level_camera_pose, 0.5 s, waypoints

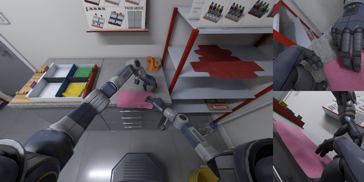R 93 636 371, -45 73 51, -48 -68 55, 59, tips 15 10 125, 24 84 126, 7 84 125, -9 40 66, -21 39 59. L 94 586 466, 1 100 -1, -100 1 7, 31, tips 15 -24 125, 24 -70 125, 7 -70 125, -10 -40 66, -21 -39 59. Base. Head 0 52. Camera 636, 0 79 61, 100 0 0
R523659343455573551452432555059t500500500i500500500m500500500r500500500l500500500 L523646366501600499400501507031t500500500i500500500m500500500r500500500l500500500 B500500500 E500500

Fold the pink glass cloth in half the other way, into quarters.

R524659342455573551452432555074t500493500i500507500m500506500 L524646366501600499400501507031
